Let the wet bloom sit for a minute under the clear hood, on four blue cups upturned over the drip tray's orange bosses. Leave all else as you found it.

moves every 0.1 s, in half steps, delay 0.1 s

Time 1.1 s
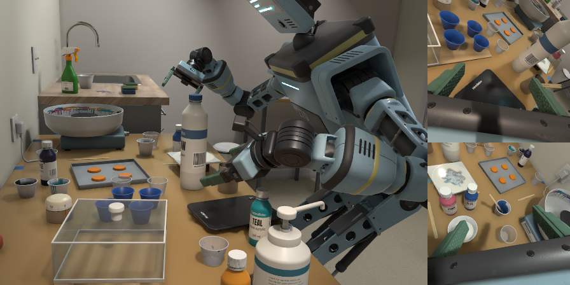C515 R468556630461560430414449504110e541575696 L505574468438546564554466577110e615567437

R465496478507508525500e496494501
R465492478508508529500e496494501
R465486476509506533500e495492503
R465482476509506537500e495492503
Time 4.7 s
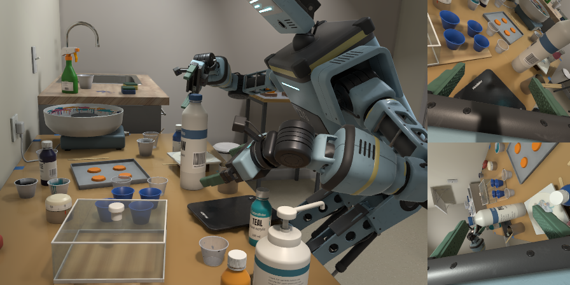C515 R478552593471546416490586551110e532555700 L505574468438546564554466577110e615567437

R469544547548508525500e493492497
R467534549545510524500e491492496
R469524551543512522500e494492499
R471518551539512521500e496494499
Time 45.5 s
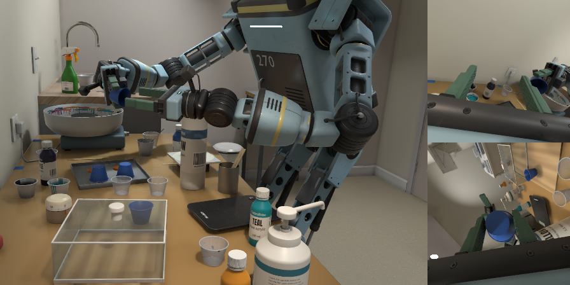C515 R434547534536522409503597525045e464539644 L452541494402498521521481596074e583552481

R482562540514498532500 L512556428498478468500
R482560540517498533500 L515556430500480467500
R482560540517498533500 L515556434500480469500
R483554536516498531500 L517558440498480470500
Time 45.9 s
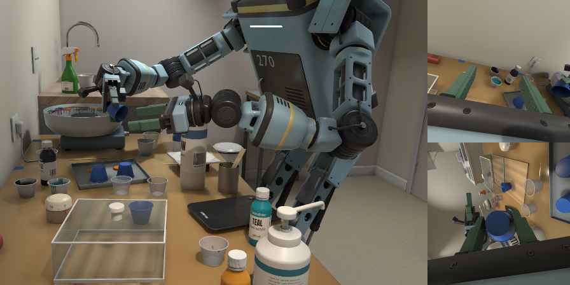C515 R430560543529540413480591536045e463539651 L455553479403522506501479598074e584556486

R484550532516498531500 L517558452498480468500
R485544527517498533500 L517556462498480468500
R487540525517498533500 L519558472498478468500
R486538523516498531500 L519560484498480470500
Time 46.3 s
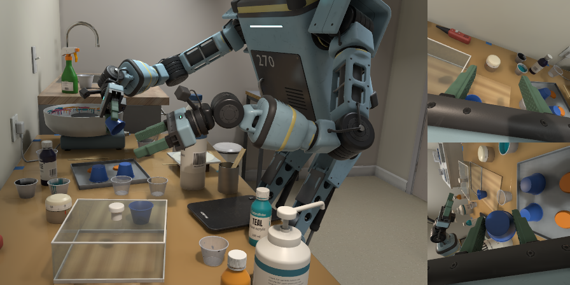C515 R426572550518557420458579546045e463538656 L459566468411544491481482597074e583558488

R488536521516498531500 L521560494498480470500
R487530519514498532500 L521560502498480468500
R489528516514498532500 L522560506498480468500
R489528514517498533500 L522556510498482470500e482504510
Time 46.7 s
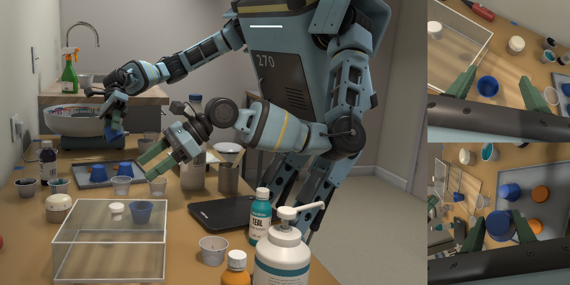C515 R424580555504568427440560553045e462536660 L464579465426563477463490592074e579561493

R489526514517498533500 L519550513499484474500e487488486
R490524512516498531500 L516540509500486480500e490476469
R491524514516498531500 L509520502500492490500e495482476
R489524514516498531500
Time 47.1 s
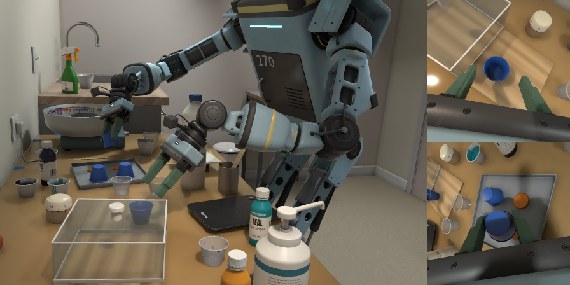C515 R421585558487576436427537558045e462535662 L468590467443576468450499587074e576559491

R489522514516498531500
R490522512516498531500 L500500500
R492518510514498528500
R493514507511498522500
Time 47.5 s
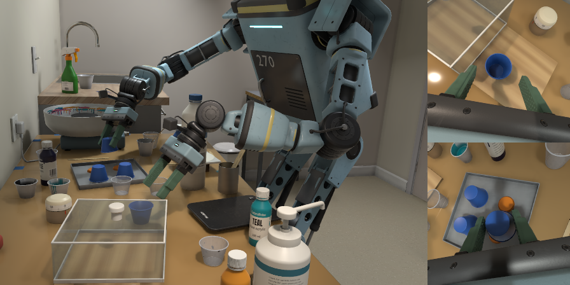C515 R419590561469578445420511560045e463536663 L469590467444576467449500586074e576558490

hold
hold
R500500500
hold
R497504496 L498502500
